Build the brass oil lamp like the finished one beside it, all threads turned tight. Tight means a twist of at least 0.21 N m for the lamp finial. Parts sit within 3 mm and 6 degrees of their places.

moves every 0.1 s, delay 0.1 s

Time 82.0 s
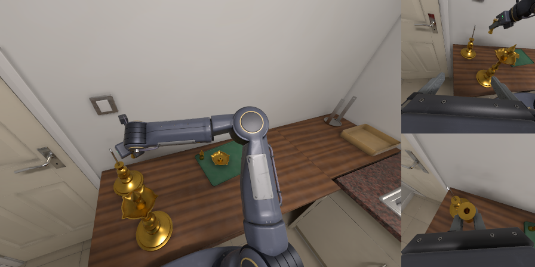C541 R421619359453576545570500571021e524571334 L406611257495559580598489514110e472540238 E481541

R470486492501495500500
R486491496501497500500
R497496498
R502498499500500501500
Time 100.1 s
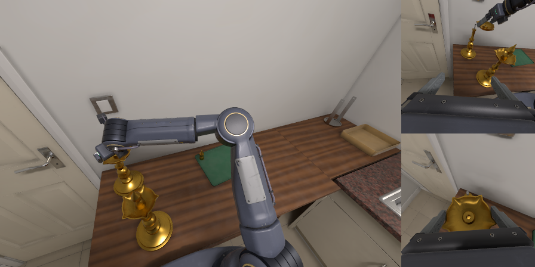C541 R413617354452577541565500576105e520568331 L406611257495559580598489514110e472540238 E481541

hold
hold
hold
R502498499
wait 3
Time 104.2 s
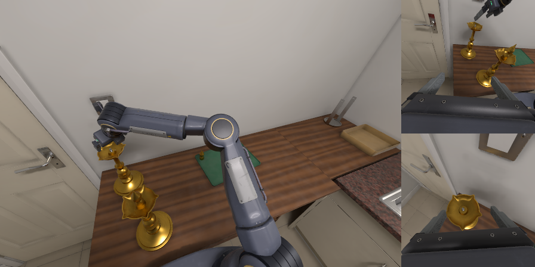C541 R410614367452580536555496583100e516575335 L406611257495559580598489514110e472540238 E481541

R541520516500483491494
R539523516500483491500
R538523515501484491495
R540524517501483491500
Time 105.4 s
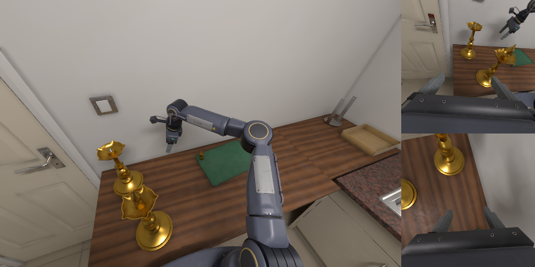C541 R461644389472596507480487597067e545592346 L406611257495559580598489514110e472540238 E481541

R539523517501483491495
R540523517500483491500
R540523517500483491494
R540523518501484491500
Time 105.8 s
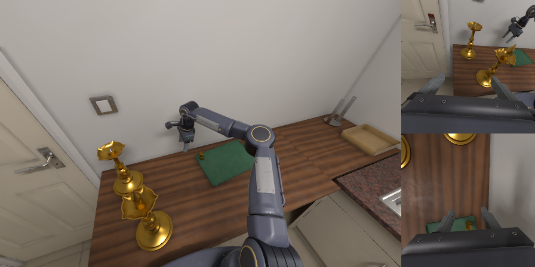C541 R479655397484599501454491589056e549597347 L406611257495559580598489514110e472540238 E481541

R539522518501484491495
R539521517501484491500
R536520515501485492497
R528515512501488494500
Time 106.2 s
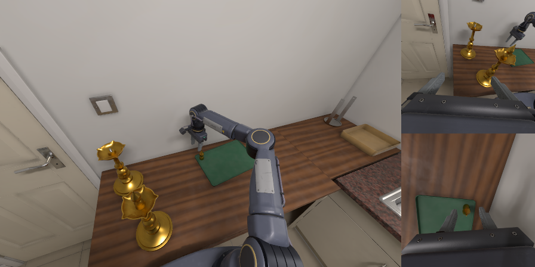C542 R495664404496600500434497576048e551601348 L406611257495559580598489514110e472540238 E481541

R519510508500492495500
R508504503
hold
hold
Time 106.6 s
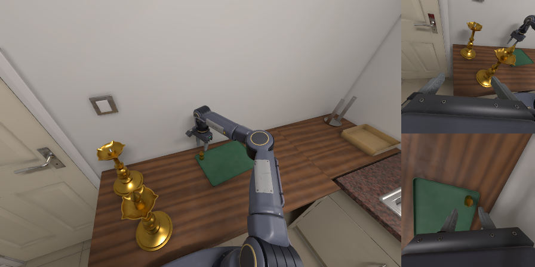C542 R500667407500600500429500571048e551603348 L406611257495559580598489514110e472540238 E481541

hold
hold
hold
R499499499
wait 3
R499512499
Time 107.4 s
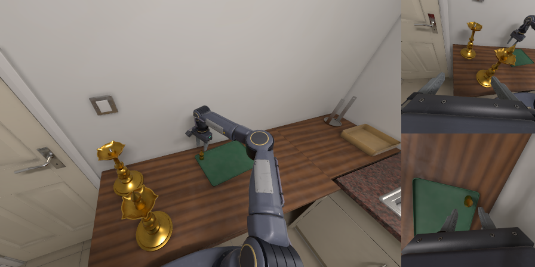C542 R499667407500600500429500571048e551603348 L406611257495559580598489514110e472540238 E481541

R498526499
R499533499
R500530499e501519502
R500523499e501516501
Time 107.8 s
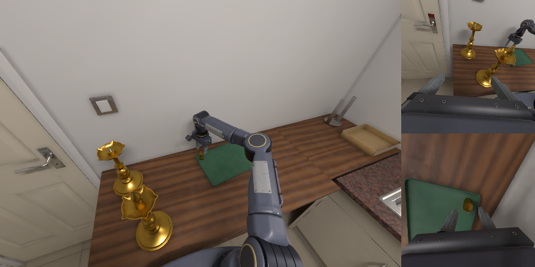C542 R499676407500600500429500571048e550608349 L406611257495559580598489514110e472540238 E481541

R499515499
R499507499
hold
hold
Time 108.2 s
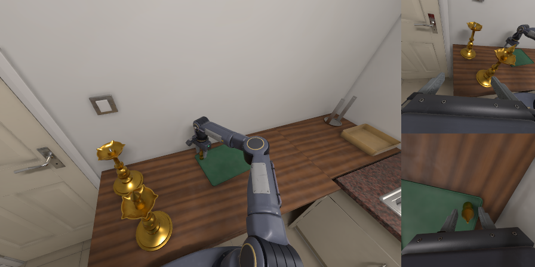C542 R499684407500600500429500571048e550612349 L406611257495559580598489514110e472540238 E481541

R501499499501499500460
R501499499501499500460
R500499499500500500460
R500499499500501500460
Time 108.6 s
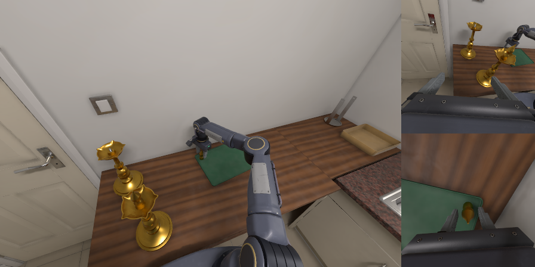C542 R499684407500600500429500570033e551612349 L406611257495559580598489514110e472540238 E481541

R500499499500500500500
hold
hold
hold
R500483497
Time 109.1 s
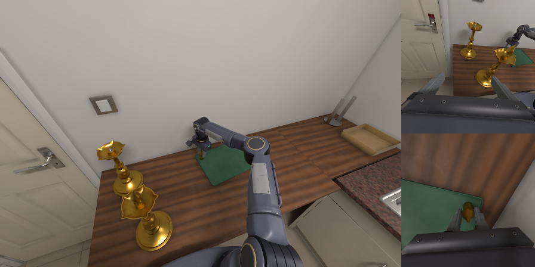C542 R499684407500600500429500570029e551612349 L406611257495559580598489514110e472540238 E481541

R501467495
R501461495
R501468495
R501479497
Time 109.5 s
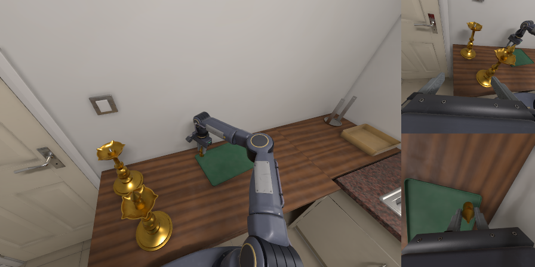C542 R499674405500600500429500570029e552606348 L406611257495559580598489514110e472540238 E481541

hold
hold
hold
R499497499
R497491498500496500500
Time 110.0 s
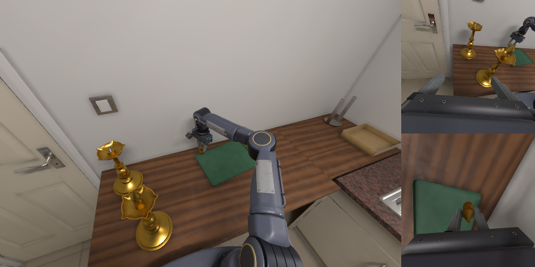C542 R500669405500600500429500570029e553603348 L406611257495559580598489514110e472540238 E481541

R492480497500491500500e491481497
R487465497500486500500e483469495
R482449496500482500500e475459491
R478438493500479500500e468455487
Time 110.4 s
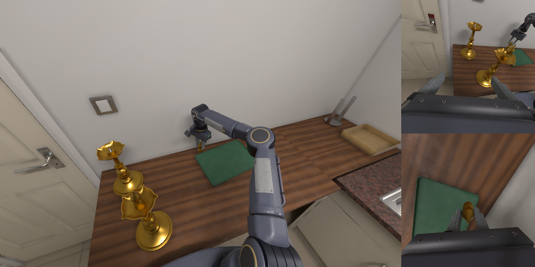C542 R496661404500600500421500561029e549597346 L406611257495559580598489514110e472540238 E481541

R476432491500479500500e464457484
R476430489500480500500e463463482
R478434488500482500500e465470482
R480442487501484500500e468478484
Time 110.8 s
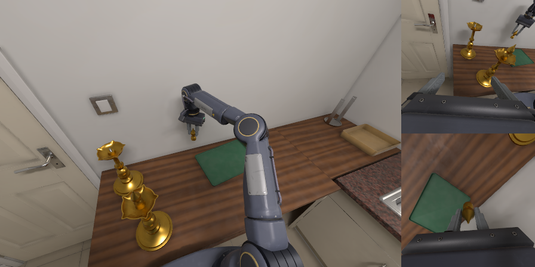C542 R486630401500600500405500532029e532575338 L406611257495559580598489514110e472540238 E481541

R485455488500487499500e474487486
R491470491500492500500e482493492
R496484494500496500500e491497496
Re497500499
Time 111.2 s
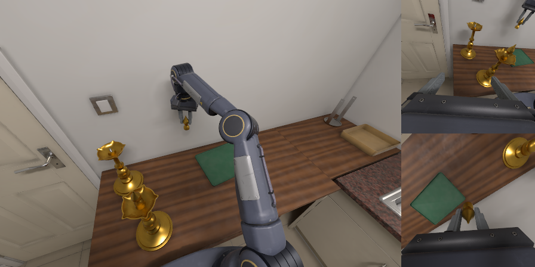C541 R480613397500600500401500516029e524571334 L406611257495559580598489514110e472540238 E481541

hold
hold
R500499499
hold
B500504500
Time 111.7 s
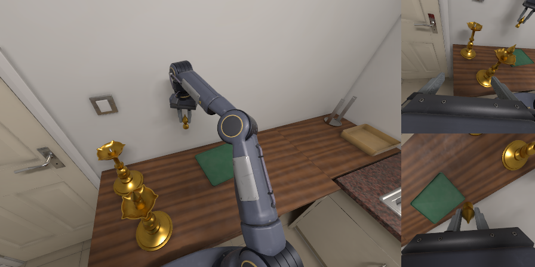C542 R480613396500600500401500515029e524571334 L406611257495559580598489514110e472540238 E481541

B500513500
B500525500
B500536500
B500545500
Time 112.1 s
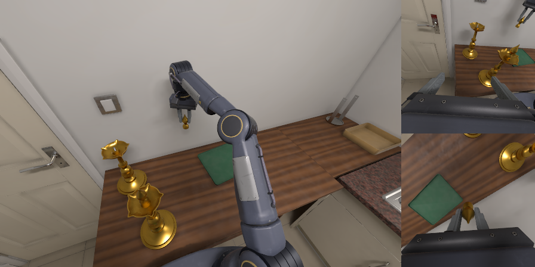C542 R479613396500600500401500515029e524571334 L405610256494559580598490514110e473540238 E481541

B500553500
B499560500
B499564500
B500565500
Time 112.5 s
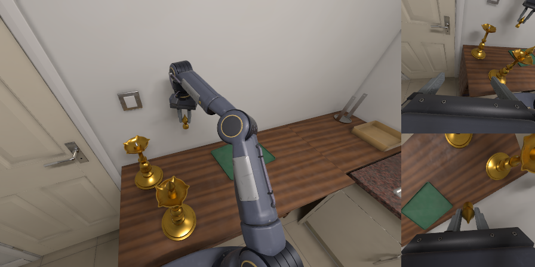C541 R480613396500600500401500515029e524571334 L406611257495559580598489514110e472540238 E481541

B500567500
B500566500
B500562500
B500557500
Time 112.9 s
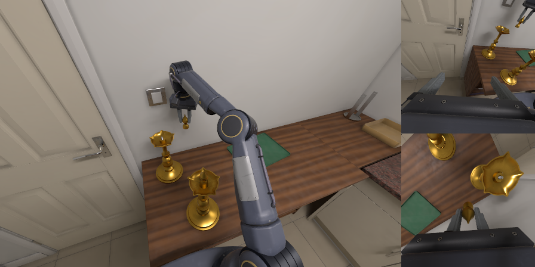C541 R480613397500600500401500515029e524571334 L406611257495559580598489514110e473540238 E481541

B500548501
B500541501
B500530500
B500520500
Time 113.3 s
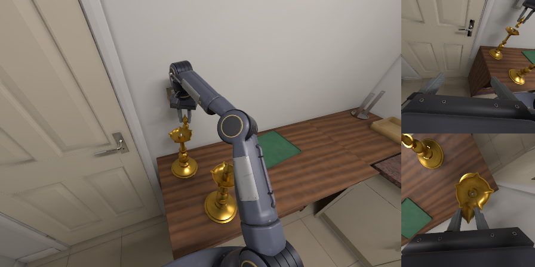C541 R480613397500600500401500515029e525571334 L406611257495559580598489514110e473540238 E481541

hold
hold
hold
hold
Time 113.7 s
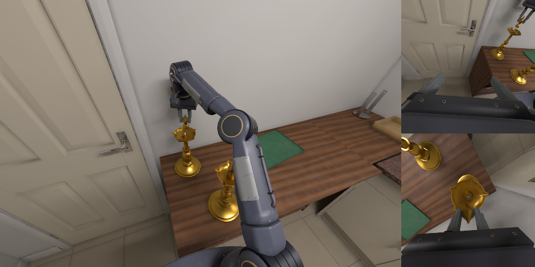C542 R480613397500600500401500515029e524571334 L406611257495559580598489514110e472540238 E481541

hold
hold
hold
hold
R498500491
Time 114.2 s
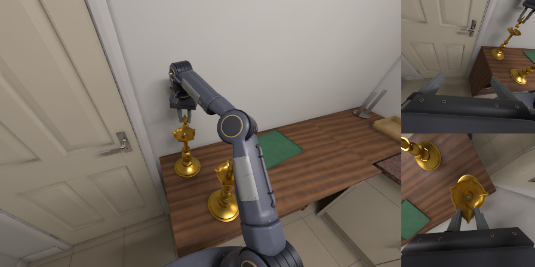C542 R480613396500600500401500515029e524571334 L406611257495559580598489514110e472540238 E481541

R496501484
R497502485
R498504491
R500506497
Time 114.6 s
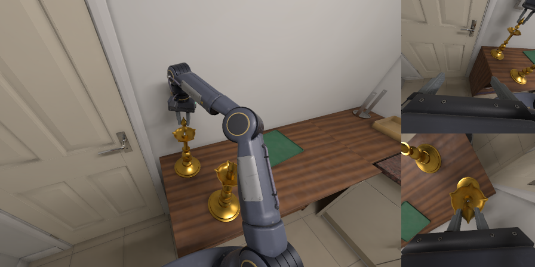C541 R478614392500600500401500515029e528567332 L406611257495559580598489514110e472540238 E481541

R500506499
R501505499
R500505498
R500504499
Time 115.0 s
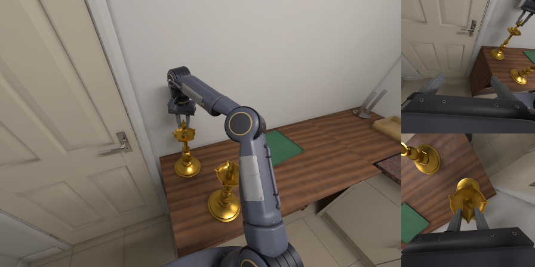C542 R478617392500600500401500515029e529568332 L406611257495559580598489514110e472540238 E481541

R500503499
R501503499
R501502499
hold
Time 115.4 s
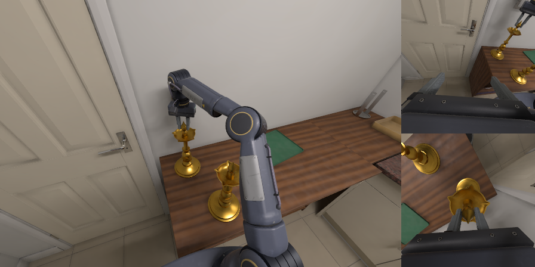C541 R478619392500600500401500515029e529568333 L406611257495559580598489514110e472540238 E481541

hold
R500501499500523500500
R500501499500546500500
R501501499500554500500
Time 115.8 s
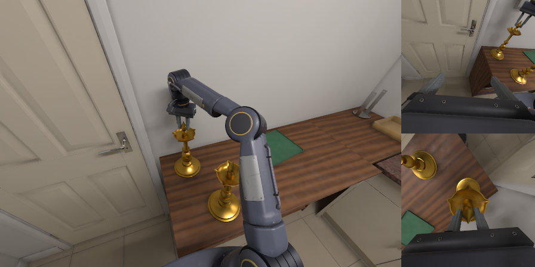C541 R478619392500600500411500545029e529567332 L406611257495559580598489514110e472540238 E481541

R501501499500556500500e495495495
R501501499500556500500
R501501499500556500500e499499499
R501501499500557500500
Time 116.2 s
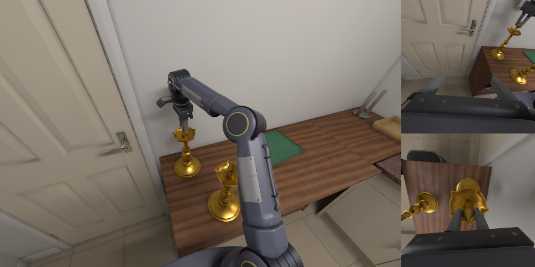C541 R478619392500600500473500596029e527566331 L406611257495559580598489514110e472540238 E481541

R501501498500555500500e501500500
R501501498500555500500
R501501498500555500500
R501501498500555499500e501502502
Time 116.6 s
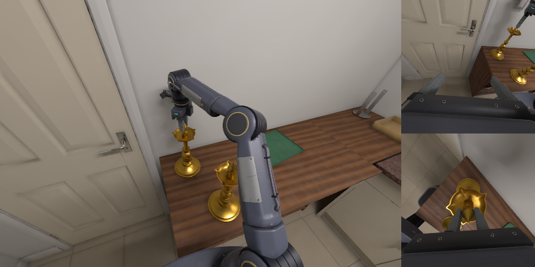C542 R478619392499600500551500586029e527565330 L406611257495559580598489514110e472540238 E481541

R501501497500556499500
R501501497500557500500e502502502
R501501497499556500500
R501500497499556500500
